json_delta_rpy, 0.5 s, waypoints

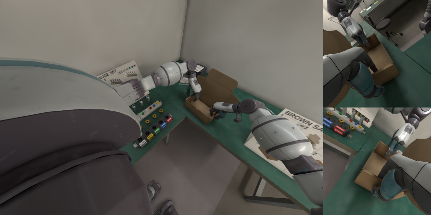R 680 124 849, 2 2 -100, 7 100 3, 1, tips 23 42 152, 25 69 151, 9 58 75. L 694 348 859, 1 3 -100, 4 100 3, 29, tips 21 -24 153, 22 -92 155, 9 -54 92. Base. Camera 106 55 1514, 40 46 -79, 75 -66 0

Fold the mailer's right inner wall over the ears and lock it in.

{"right": {"position": {"x": 0.6, "y": -3.6, "z": -16.0}, "rotation": {"roll": -0.4, "pitch": 1.0, "yaw": 0.0}, "grip": 0.00, "thumb": {"thumb_x": -1.1, "thumb_y": 7.3, "thumb_z": -0.9}, "index": {"index_x": -0.2, "index_y": 0.6, "index_z": 1.1}, "middle": {"middle_x": 0.3, "middle_y": -2.9, "middle_z": 6.6}}, "left": {"position": {"x": 0.0, "y": 3.6, "z": -12.0}, "rotation": {"roll": 0.5, "pitch": 0.8, "yaw": 0.1}, "thumb": {"thumb_x": 0.1, "thumb_y": -0.1, "thumb_z": 0.0}, "index": {"index_x": -0.1, "index_y": 0.1, "index_z": 0.0}, "middle": {"middle_x": -0.3, "middle_y": -1.0, "middle_z": 6.6}}}
